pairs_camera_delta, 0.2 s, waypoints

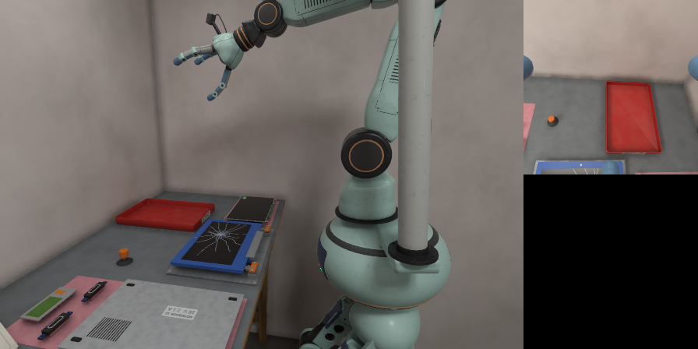R -185 -289 806, -84 42 35, 43 10 90, 134, tips 0 -75 147, 65 37 147, -65 37 147. Base. Camera 435, 2 -97 -26

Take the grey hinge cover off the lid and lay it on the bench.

position x=+22 y=+28 z=-2 rotation rx=+10.5 ry=-6.4 rz=-11.2 grip=-15 thumb thumb_x=+0 thumb_y=+8 thumb_z=-1 index index_x=-9 index_y=-5 index_z=-1 middle middle_x=+9 middle_y=-5 middle_z=-1
